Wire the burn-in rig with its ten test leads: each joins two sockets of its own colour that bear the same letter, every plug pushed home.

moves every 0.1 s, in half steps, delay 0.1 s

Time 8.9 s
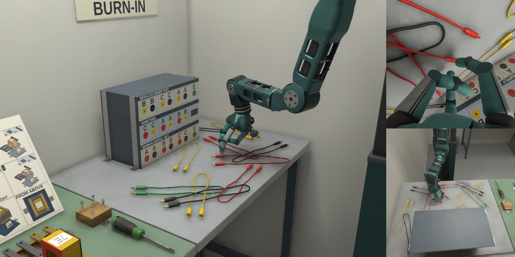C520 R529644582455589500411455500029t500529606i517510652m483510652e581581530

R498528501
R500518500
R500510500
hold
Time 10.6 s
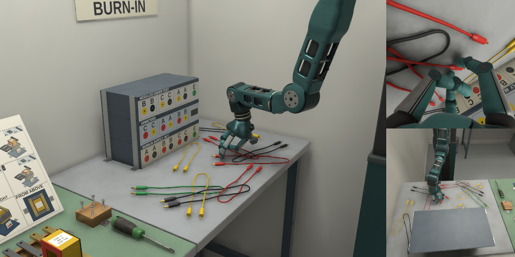C520 R530650581455589500411455501030t500530606i517510652m483510652e581581530

hold
hold
hold
hold
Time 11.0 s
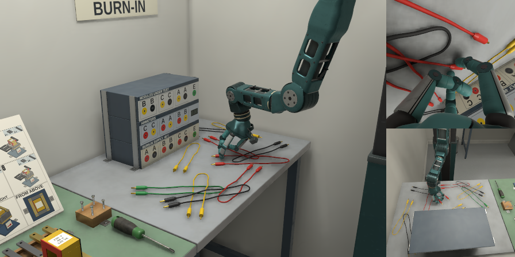C520 R529650582455589499411455499029t500529606i517510652m483510652e581580531

Ri482489492m518489492
Ri478487486m522487486
Ri479488485m521488485
Ri479488484m521488484
hold
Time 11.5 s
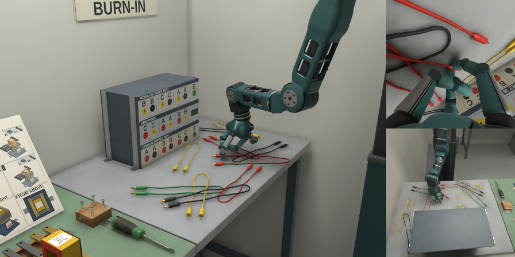C520 R529650582455589499411455499019t500530606i510506650m489506650e581580531

hold
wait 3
R524478499501504506500
R540458500502512513500
R509458509502526517500
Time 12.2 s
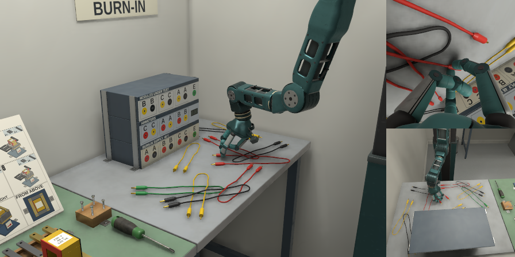C520 R531648582453588500412453500019t500530606i510506650m490506650e582581530

R460466518502540517500
R422478523501548511500
R401488525499552503500
R396496525498548496500
